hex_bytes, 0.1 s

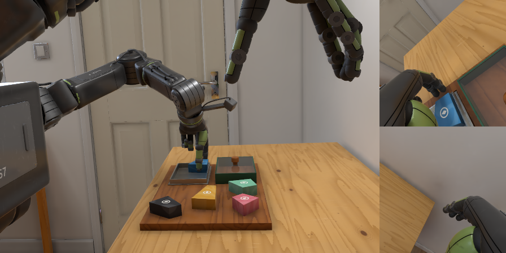R 104 19 419, 0 100 0, 99 0 -10, 96, tips 15 -12 123, 21 106 124, 4 106 125, -13 107 122, -28 104 102. L 15 283 1025, -2 100 1, -12 1 -99, 71, tips 15 -3 125, 24 -90 125, 6 -90 125, -10 -40 65, -21 -39 59. Base. Camera 324, -1 18 98, 100 5 0

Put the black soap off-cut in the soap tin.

8008008008008008000008008008008008008008008008008008008008008008007FE8007B38007FC81D40C800800800800800800800800800800800800800800800800800800
